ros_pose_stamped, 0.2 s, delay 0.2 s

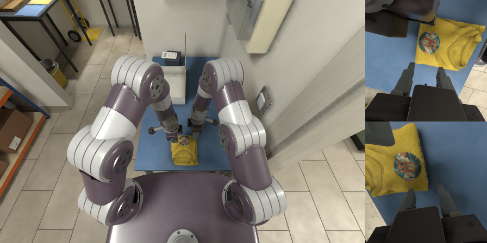R 417 -65 64, -4 5 -100, 100 -1 -4, 48. L 372 39 115, 16 -8 -98, -99 -1 -16, 48. Base. Head 0 58. Camera 12 0 831, 53 0 -85, 0 -100 0
right_pose: {position: {x: 0.4169, y: -0.0652, z: 0.0636}, orientation: {x: -0.711, y: -0.702, z: -0.003, w: 0.034}}
right_gripper: {position: 0.0479}
left_pose: {position: {x: 0.3717, y: 0.0392, z: 0.1149}, orientation: {x: -0.706, y: 0.703, z: -0.084, w: 0.027}}
left_gripper: {position: 0.0477}
base: {forward: 0.0000, left: 0.0000, turn_left: 0.000}
head: {pan: 0.000, tilt: 1.012}

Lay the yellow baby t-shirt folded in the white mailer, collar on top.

right_pose: {position: {x: 0.4167, y: -0.0652, z: 0.0635}, orientation: {x: -0.711, y: -0.702, z: -0.003, w: 0.034}}
left_pose: {position: {x: 0.4112, y: 0.0578, z: 0.1036}, orientation: {x: -0.709, y: 0.698, z: -0.068, w: 0.075}}
base: {forward: -0.0002, left: 0.0000, turn_left: 0.000}
